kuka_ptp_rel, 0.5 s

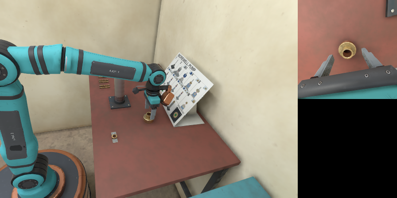R joints -18 2 101 0 76 1, 648 186 62, 0 0 -100, -28 96 0, 80. Camera 559 -475 624, 9 81 -58, 99 -4 11

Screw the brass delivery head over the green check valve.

PTP_REL {A1 0.00, A2 0.52, A3 2.29, A4 0.00, A5 -2.82, A6 0.00}
